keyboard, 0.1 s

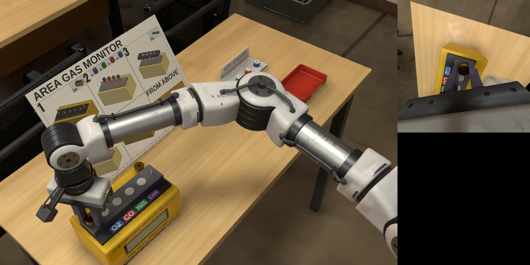R -253 781 498, -1 100 0, -97 -1 23, 24. Base. Camera 925, -3 73 68, 100 4 0

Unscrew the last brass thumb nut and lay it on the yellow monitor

> q13 x11
